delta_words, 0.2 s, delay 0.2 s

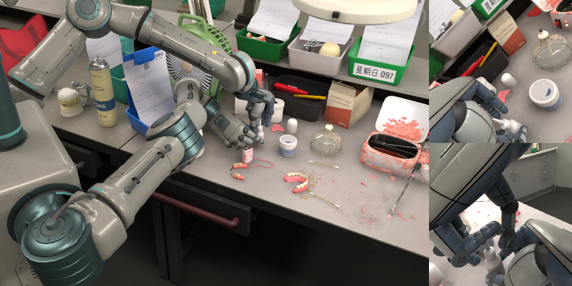R 116 667 951, 73 63 27, 34 1 -94, 3, tips 16 29 122, 16 61 122, 7 33 70, -8 28 64, -17 31 57. L 121 626 953, -1 100 0, -62 0 -79, 27, tips 15 -27 122, 23 -68 123, 6 -68 123, -8 -31 78, -18 -32 70. Camera 694, 0 58 81, 100 0 0

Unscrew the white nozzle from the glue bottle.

R down 2 tipaway 0 close 3t504538480i508461481m500500500r500500498l500500501 L down 2 cw 38 close 1t500500500i500500500m500500499r500500500l500500500
